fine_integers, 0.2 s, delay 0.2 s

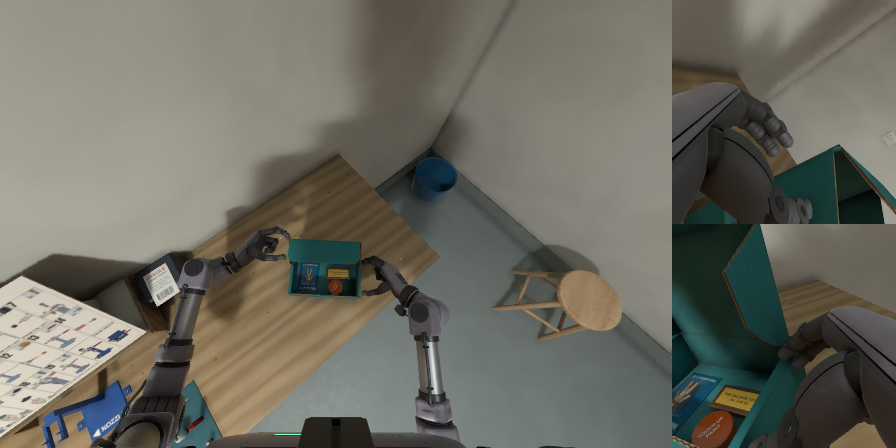R 331 -92 76, 2 75 -66, 100 3 7, 78, tips 15 1 125, 25 95 125, 5 93 125, -11 40 66, -27 38 60. L 411 156 166, -10 -99 -4, -99 10 10, 50, tips 15 -15 124, 23 -79 125, 5 -80 125, -11 -40 66, -27 -38 59. Base. Head 0 69. Camera 216 0 851, 36 0 -93, 0 -100 0
33112,-9244,7599,-16796,-17938,-8302,7792,1518,88,12461,2486,9451,12529,500,9309,12545,-1130,4010,6608,-2702,3755,5998,41084,15596,16644,12177,-12131,10382,4969,1491,-1464,12388,2341,-7912,12516,500,-7955,12464,-1130,-3989,6554,-2709,-3784,5945,0,0,0,10,12015

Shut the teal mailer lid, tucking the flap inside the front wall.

32803,-9158,7104,-16800,-17874,-8024,6259,1453,142,12409,2380,8398,12651,500,9272,12541,-1132,4009,6618,-2704,3755,6008,41469,15455,19065,13549,-12605,7171,5462,1489,-1175,12389,2350,-8211,12517,500,-8155,12464,-1145,-3987,6565,-2711,-3783,5954,13,7,1,-1,12014
